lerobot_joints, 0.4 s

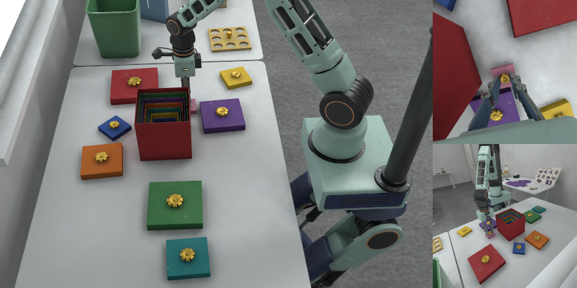R joints 32 36 -7 100 6 44 -46, 430 -311 843, 0 0 -100, 7 -100 0, 27. Torso joints 305. Base. Camera 390 899 1857, -3 -70 -71, -100 5 0
{"j1.pos": 32.3, "j2.pos": 36.2, "j3.pos": -7.2, "j4.pos": 99.9, "j5.pos": 6.0, "j6.pos": 44.4, "j7.pos": -46.3, "grip.pos": 20, "t1.pos": 305.3, "forward.pos": 0.0, "left.pos": 0.0, "turn_left.pos": 0.0}

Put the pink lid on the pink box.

{"j1.pos": 31.6, "j2.pos": 30.6, "j3.pos": -7.9, "j4.pos": 98.0, "j5.pos": 5.0, "j6.pos": 51.8, "j7.pos": -45.2, "grip.pos": 19, "t1.pos": 305.3, "forward.pos": 0.1, "left.pos": -0.1, "turn_left.pos": 0.0}
